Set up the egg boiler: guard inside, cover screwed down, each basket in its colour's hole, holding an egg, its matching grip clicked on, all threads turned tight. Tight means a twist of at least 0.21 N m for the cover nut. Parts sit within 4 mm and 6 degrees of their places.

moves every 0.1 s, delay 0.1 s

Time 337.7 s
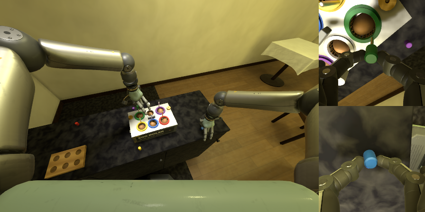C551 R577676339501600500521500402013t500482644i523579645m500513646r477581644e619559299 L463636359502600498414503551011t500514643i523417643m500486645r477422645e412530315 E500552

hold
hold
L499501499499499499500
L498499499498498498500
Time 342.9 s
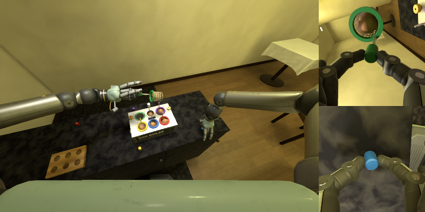C551 R577676339501600500521500402013t500483644i523578645m500514647r477578645e619560299 L468603354594521528472592526011t500514643i523417643m500485646r477423645e362558271 E500552

hold
hold
hold
hold
hold
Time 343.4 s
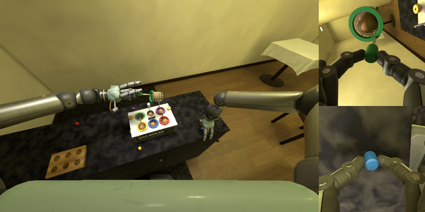C551 R577676339501600500521500402013t500483644i523578645m500514647r477578645e619559299 L468603354594521527472592526011t500514643i523417643m500485646r477423645e362558271 E500552

L501501499502499494500
L502501499504499489500
L501502499504500489500
L500501499504500490500t500471484m500548464
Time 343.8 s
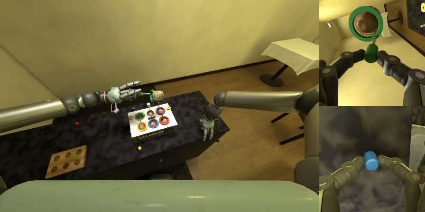C551 R577676339501600500521500402013t500483644i523578645m500514647r477578645e619560299 L469604354595509529482594530011t500514643i523417643m500485646r477423645e363562272 E500552

L501501499504500490500
L502501499503500491500
L502501499503500491500
L501500499506500492500
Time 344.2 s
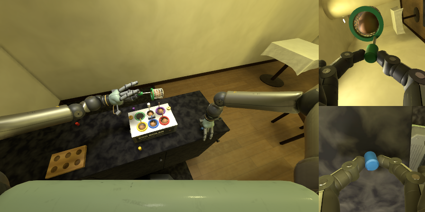C551 R577676339501600500521500402013t500483644i523578645m500514647r477578645e619560299 L469604354596494528495594535011t500514643i523417643m500485646r477423645e364568274 E500552

L500495501523499500500e504502508
L499490501541498509500e501490508
L500486500550497513500
L500487497550496514500
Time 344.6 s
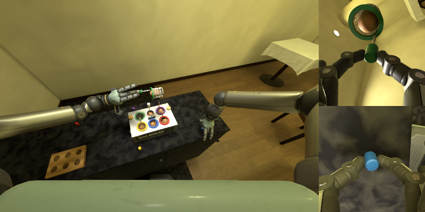C551 R577676339501600500521500402013t500483644i523578645m500514647r477578645e619559299 L469599355596490526486563576011t500514643i523417643m500485646r477423645e365566276 E500552

L501487494551495515500
L501488491550495516500
L502490490548496519500e494479493
L504493490541497519500
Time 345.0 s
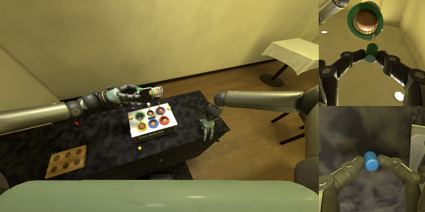C551 R577676339501600500521500402013t500483644i523578645m500514647r477578645e619559299 L469594352596496526473489596011t500514643i523417643m500485646r477423645e363559273 E500552

L501498498508500505500
L498506505470502490500
L497511508453503484500
L498512507450503484500e505512509
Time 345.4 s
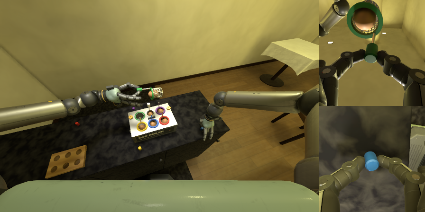C551 R577676339501600500521500402013t500483644i523578645m500514647r477578645e619559299 L469596353597497525475514596011t500514643i523417643m500485646r477423645e363560274 E500552

L499513504450502485500e505511507
L501513500449501486500e504512503
L501513497449500486500e501510499
L501513496449500486500
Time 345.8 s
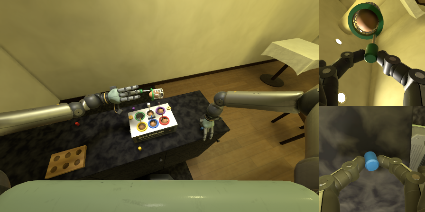C551 R577676339501600500521500402013t500483644i523578645m500514647r477578645e619559299 L469601354596495527488581558011t500514643i523417643m500485646r477423645e364565275 E500552

L502512494449500485500
L502512492450499484500
L503509489452499482500
L504507487452499481500e499508494
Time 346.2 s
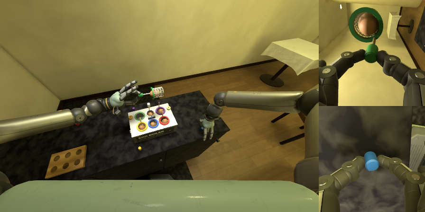C551 R577676339501600500521500402013t500483644i523578645m500514647r477578645e619559299 L470606351594493533512598486011t500514643i523417643m500485646r477423645e364570271 E500552

L506505486452500480500
L505503488458500482500
L501501497490500495500
L497499506526500511500
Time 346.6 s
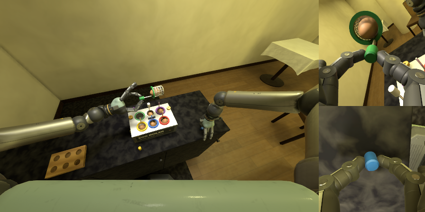C551 R577676339501600500521500402013t500483644i523578645m500514647r477578645e619559299 L471607348592491538531576443011t500514643i523417643m500485646r477423645e363572269 E500552

L496497510541500517500
L496496510544501518500e502488511
L497494508544501517500
L497490507546501516500
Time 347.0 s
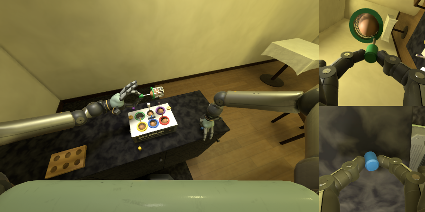C551 R577676339501600500521500402013t500483644i523578645m500514647r477578645e619559299 L469605352595494532506600501011t500514643i523417643m500485646r477423645e364569272 E500552

L498490504546501515500
L499489504546501514500
L500489502546501513500e502488508
L500488500545500512500
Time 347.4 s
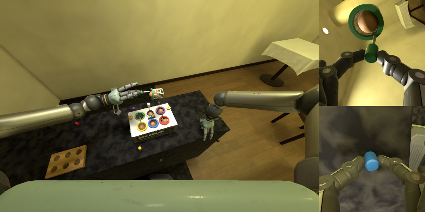C551 R577676339501600500521500402013t500483644i523578645m500514647r477578645e619559299 L469600355596496526485575565011t500514643i523417643m500485646r477423645e364564275 E500552

L500488498546499512500
L501489495546499513500m500548463
L502489492545499514500
L503490491544499515500e496484496
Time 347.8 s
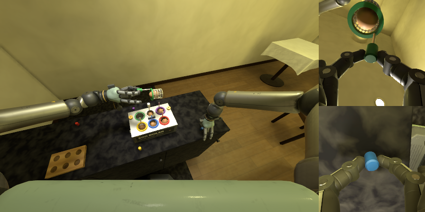C551 R577676339501600500521500402013t500483644i523578645m500514647r477578645e619559299 L469595353597499525475512596011t500514643i523417643m500485646r477423645e363560273 E500552

L503492490544499517500e496483494
L504493489544499519500e494483491
L505496488543500519500
L506497488543501520500
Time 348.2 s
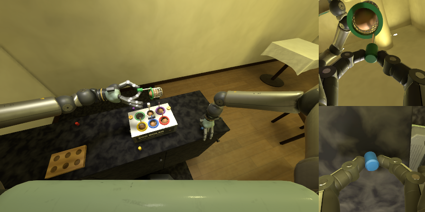C551 R577676339501600500521500402013t500483644i523578645m500514647r477578645e619559299 L471592349595509529481444581011t500514643i523417643m500485646r477423645e361553269 E500552

L506500487543502520500
L505502487543503520500
L505505488544503519500
L504506489543504518500
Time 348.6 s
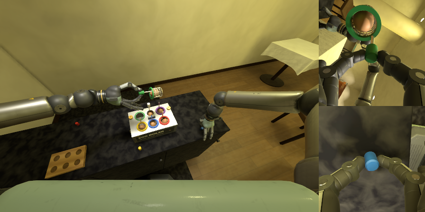C551 R577676339501600500521500402013t500483644i523578645m500514647r477578645e619559299 L473593344592518535508405529011t500515644i523417643m500486645r477423645e359551265 E500552

L503508490543505517500
L502508491542505515500
L501506494526503509500
hold
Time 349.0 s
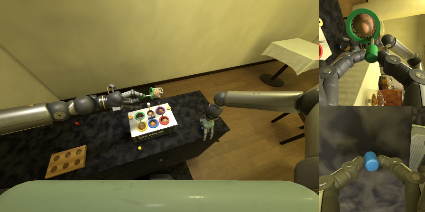C551 R577676339501600500521500402013t500483644i523578645m500514647r477578645e619559299 L474596341590519540530408475011t500515644i523417643m500486645r477423645e358553263 E500552

L500501499
hold
hold
L502500499497500510500
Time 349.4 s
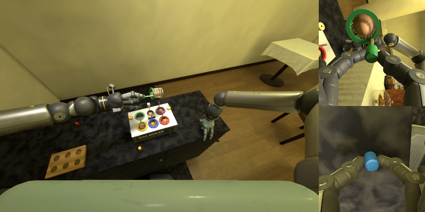C551 R577676339501600500521500402013t500483644i523578645m500514647r477578645e619559299 L474597341590518540530408475011t500515644i523417643m500486645r477423645e358553263 E500552

L504500499493500521500
L503499501491500526500
L500500502491500527500
L498501504491500527500
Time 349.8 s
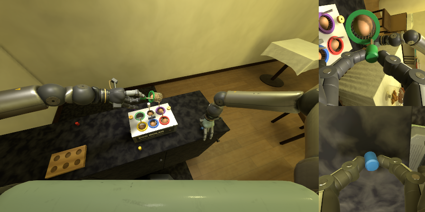C551 R577676339501600500521500402013t500483644i523578645m500514647r477578645e619559299 L475597342577553535560422486011t500515644i523417643m500486645r477423645e361543270 E500552

L498501505491500527500e529454538
L498501505491500527500e537448539
L497502504491500527500e545451538
L497502503491500528500
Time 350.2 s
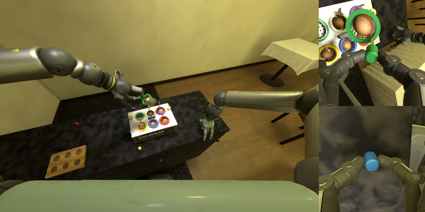C551 R577676339501600500521500402013t500483644i523578645m500514647r477578645e619559299 L473598344549583525587450495011t500515644i523417643m500486645r477423645e376523285 E500552

L498501502491500525500
L499501501494500516500
hold
hold
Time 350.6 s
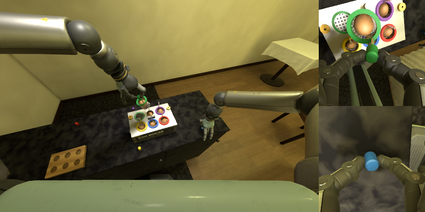C551 R576676339500600500521500402013t500483644i523578645m500514647r477578645e618559299 L472598345527595516596472499011t500515644i523417643m500486645r477423646e389512294 E500552

hold
hold
hold
hold
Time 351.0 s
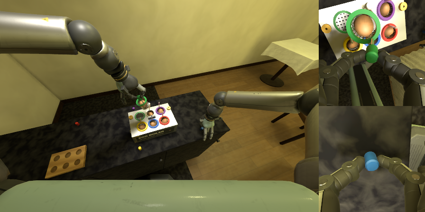C551 R577676339501600500521500402013t500483644i523578645m500514647r477578645e619559299 L472599345528595516596472499011t500515644i523417643m500486645r477423646e390512294 E500552

hold
L498501500497498505500
L496502501494497511500
L497501502494498513500
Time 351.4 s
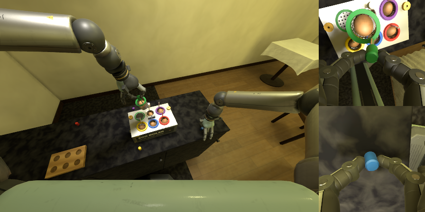C551 R577676339501600500521500402013t500483644i523578645m500514647r477578645e619559299 L471599346520597512598480502011t500515644i523417643m500486645r477423646e396510297 E500552

L499501502495499513500
Rt500511496m500482492 L499501501497499512500
L498501500497500510500
L497501499498500507500
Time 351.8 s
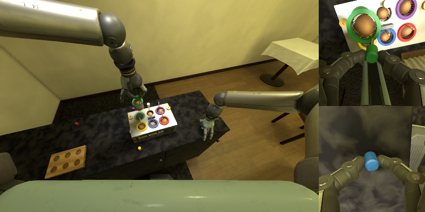C551 R576676339501600500521500402013t500483644i523578645m500514647r477578645e618559299 L470599346503600506600497504011t500515644i523417643m500486645r477423646e409505301 E500552

L497501500498498506500
L499503501498491505500
L502505503499481503500
L504509507500467502500
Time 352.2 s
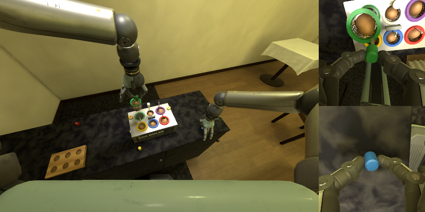C551 R576676339501600500521500402013t500483644i523578645m500514647r477578645e619559299 L470601347495600502598504518011t500515644i523417643m500486645r477423646e416505305 E500552

L505512510500454501500e515513513
L503513511500449500500e515510510
L500513511500449500500e511509508
L497513511501448500500e506514509
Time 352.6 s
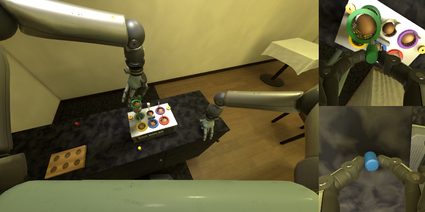C551 R576676339501600500521500402013t500483644i523578645m500514647r477578645e618559298 L472606352494600497561506579011t500515644i523417643m500486645r477423646e421510309 E500552

L494512511501447501500e502516509
L491513510500448500500e500511506
L490513509501448500500e496512505
L489513507501448500500e490517505
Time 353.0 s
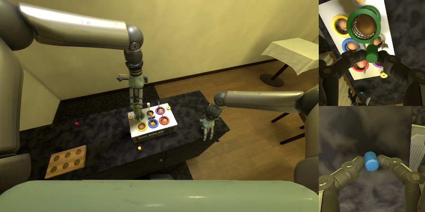C551 R576676339501600500521500402013t500483644i523578645m500514647r477578645e618559299 L469612358498600494485505599011t500515644i523417643m500486645r477423646e419517312 E500552

L487513504500449500500e489514503
L486512502500448500500e487509500
L487512499500451500500e485511499
L490510498500463500500
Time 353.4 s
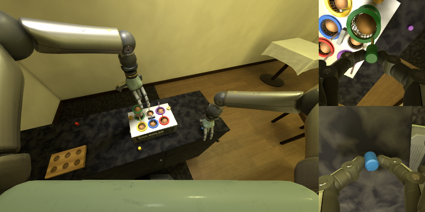C551 R576676339501600500521500402013t500483644i523578645m500514647r477578645e619559298 L464617359503600494420506560011t500515644i523417643m500486645r477423646e412522312 E500552

L493508497500476500500
L497503498501489500500
hold
hold
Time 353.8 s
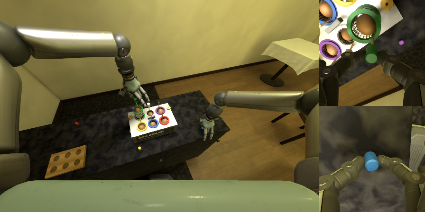C551 R577676339501600500521500402013t500483644i523578645m500514647r477578645e619559298 L462619359504600495409506540011t500515644i523417643m500486645r477423646e409525312 E500552

L501496499499507501500
L503491500499515501500
L507488500500528501500
L510486499500541500500
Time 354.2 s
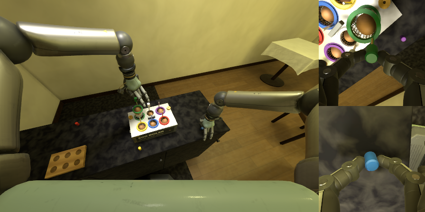C551 R577676339501600500521500402013t500483644i523578645m500514647r477578645e619559298 L464615359501600494421505561011t500515644i523417643m500486645r477423646e413522312 E500552

L512485496500545500500e523478498
L511484495500547500500
L509484493500548500500t500469482m500546464
L508485491500548500500
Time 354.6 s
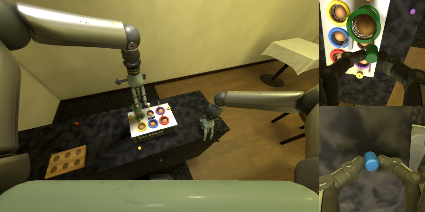C551 R576676339501600500521500402013t500483644i523578645m500514647r477578645e618559298 L468609358497600495471504595011t500515644i523417643m500486645r477423646e419515311 E500552

L506485489499547500500
L505485488499547500500
L503486487500546499500e507477487
L501486487501543498500
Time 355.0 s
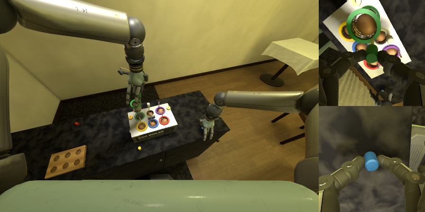C551 R576676339501600500521500402013t500483644i523578645m500514647r477578645e618559298 L472602353494600498550505587011t500515644i523417643m500486645r477423646e424503305 E500552

L500489490505526489500
L500493492508510478500
L499495493509501473500
L499494494510499472500
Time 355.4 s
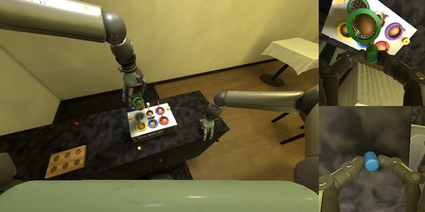C551 R576676339501600500521500402013t500483644i523578645m500514647r477578645e618559299 L473598351520597509567479572011t500515644i523417643m500486645r477423646e401505298 E500552

L500495494510499473500
L502495493509500473500
L502496492509500473500e449541469
L501497493509500472500e454543466
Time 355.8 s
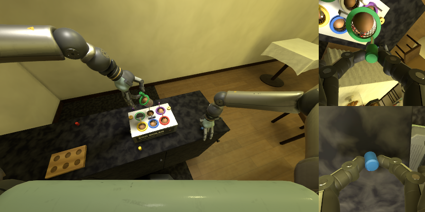C551 R577676339501600500521500402013t500483644i523578645m500514647r477578645e619559299 L474595349557579523551445566011t500515644i523417643m500486645r477423646e376521285 E500552

L500498492509500472500
L499498492510500472500
L498498494510500473500
L497499495509500475500
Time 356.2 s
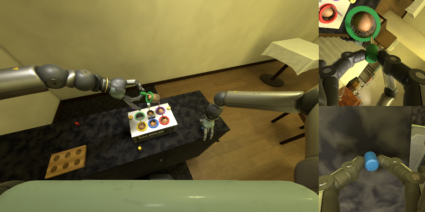C551 R577676339501600500521500402013t500483644i523578645m500514647r477578645e619559299 L475593347582546532523420556011t500515644i523417643m500486645r477423646e362541271 E500552

Le493522489
L501500499500500500500
L504501501496501512500
L505502502493501521500
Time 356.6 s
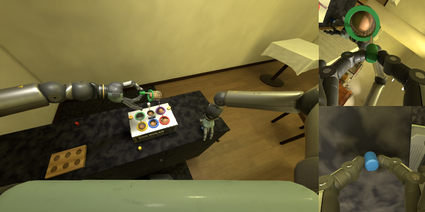C551 R577676339501600500521500402013t500483644i523578645m500514647r477578645e619559299 L475593346584543532520419555011t500515644i523417643m500486645r477423646e362544270 E500552

L503502504491500526500
L501502505490500528500e530454536
L500502506491499528500e538451537
L499503505491499527500e545454536
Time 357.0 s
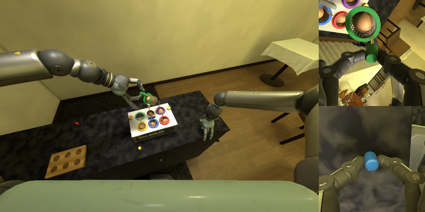C551 R577676339501600500521500402013t500483644i523578645m500514647r477578645e619559299 L474595349560576524548442565011t500515644i523417643m500486645r477423646e373526284 E500552

L499504504491500527500e552456534
L499504504491500526500
L500503502495500516500
hold
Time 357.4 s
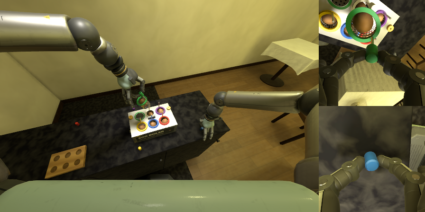C551 R576676339500600500521500402013t500483644i523578645m500514647r477578645e618559299 L474597350531594513564469571011t500515644i523417643m500486645r477423646e392512295 E500552

hold
hold
hold
hold
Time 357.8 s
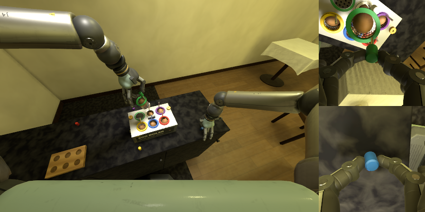C551 R577676339501600500521500402013t500483644i523578645m500514647r477578645e619559299 L474597350531594513564469571011t500515644i523417643m500486645r477423646e393511296 E500552

hold
hold
L500502499498501510500
L501504500496501519500
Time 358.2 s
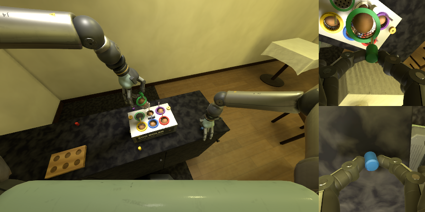C551 R577676339501600500521500402013t500483644i523578645m500514647r477578645e619559299 L474597350525596512566474571011t500515644i523417643m500486645r477423646e397509297 E500552

L503503501495501518500
L502503501495500515500
L498503501496500512500
L496503500497500510500
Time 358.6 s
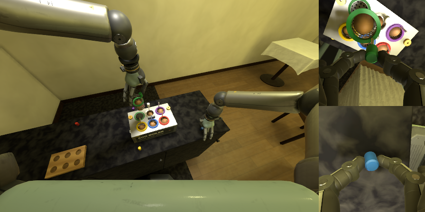C551 R576676339500600500521500402013t500483644i523578645m500514647r477578645e618559299 L473599351502600504570496571011t500515644i523417643m500486645r477423646e414504303 E500552

L496502499498500508500
L498502499499499506500
L499504501499494504500
L498506504498486503500
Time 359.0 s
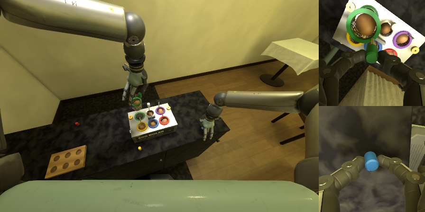C551 R576676339501600500521500402013t500483644i523578645m500514647r477578645e619559299 L473600352493600501567504574011t500515644i523417643m500486645r477423646e423503306 E500552

L498510507499473502500
L497514510500461501500e509515511
L495516511500456501500
L492515510501456501500
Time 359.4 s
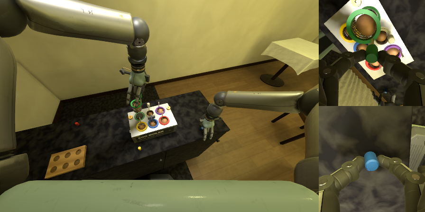C551 R576676339501600500521500402013t500483644i523578645m500514647r477578645e618559299 L472605356492600495521507598011t500515644i523417643m500486645r477423646e426510310 E500552

L490515508501456500500e495517508
L489515506501456500500e494512505
L488516504500455500500e491514505
L487515503500456500500e487516504
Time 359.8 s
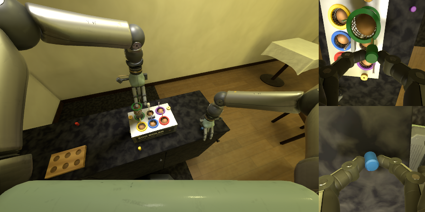C551 R576676339501600500521500402013t500483644i523578645m500514647r477578645e619559299 L468612359497600491454506589011t500515644i523417643m500486645r477423646e422517313 E500552

L487515501500456500500
L487514500501458500500
L490512499501469500500
L494508497500483500500
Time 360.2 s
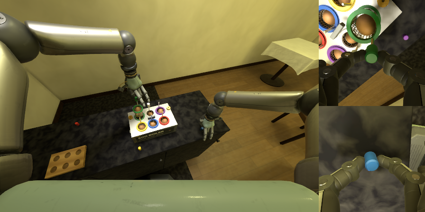C551 R577676339501600500521500402013t500483644i523578645m500514647r477578645e619559298 L463618360502600491413506548011t500515644i523417643m500486645r477423646e414524313 E500552

L498504497500492500500
hold
hold
hold
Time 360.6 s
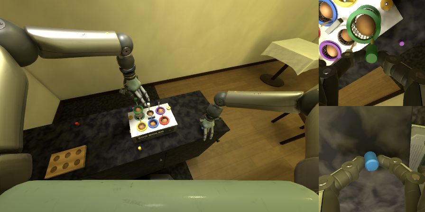C551 R576676339501600500521500402013t500483644i523578645m500514647r477578645e619559299 L462619360503600492409506542011t500515644i523417643m500486645r477423646e412526313 E500552

hold
hold
hold
L500496497501506500500
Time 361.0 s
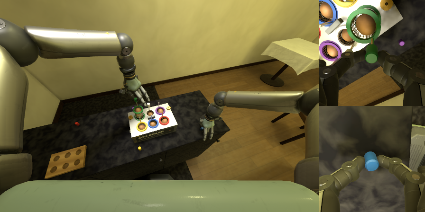C551 R576676339501600500521500402013t500483644i523578645m500514647r477578645e619559299 L462619360503600491409506542011t500515644i523417643m500486645r477423646e412526313 E500552

L502491495503513500500
L505488496502526500500
L508486497501538500500
L511485498500543500500e521479498
